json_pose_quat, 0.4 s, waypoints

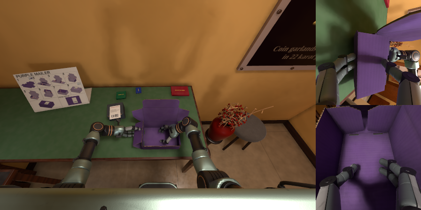R 455 -26 25, 1 66 -75, 100 1 2, 49, tips 0 -34 146, 12 33 147, -12 32 147. L 461 142 85, 21 -83 -51, 0 -52 85, 59, tips 0 39 145, 12 -37 146, -12 -38 147. Base. Head 0 53. Camera 126 2 817, 60 0 -80, 0 -100 0
{"right": {"position": [0.455, -0.026, 0.025], "rotation": [0.242, -0.657, -0.667, -0.254], "gripper": 0.049, "thumb": [0.000, -0.034, 0.146], "index": [0.012, 0.033, 0.147], "middle": [-0.012, 0.032, 0.147]}, "left": {"position": [0.461, 0.142, 0.085], "rotation": [0.486, 0.868, 0.050, 0.090], "gripper": 0.059, "thumb": [0.000, 0.039, 0.145], "index": [0.012, -0.037, 0.146], "middle": [-0.012, -0.038, 0.147]}, "base": [0.000, 0.000, 0.000], "head": [0.001, 0.924]}

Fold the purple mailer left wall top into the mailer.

{"right": {"position": [0.452, -0.026, 0.019], "rotation": [0.249, -0.659, -0.665, -0.246], "gripper": 0.051, "middle": [-0.012, 0.035, 0.148]}, "left": {"position": [0.476, 0.114, 0.084], "rotation": [0.439, 0.878, 0.077, 0.173], "gripper": 0.039, "thumb": [0.000, 0.025, 0.143], "index": [0.012, -0.027, 0.145], "middle": [-0.012, -0.028, 0.145]}}
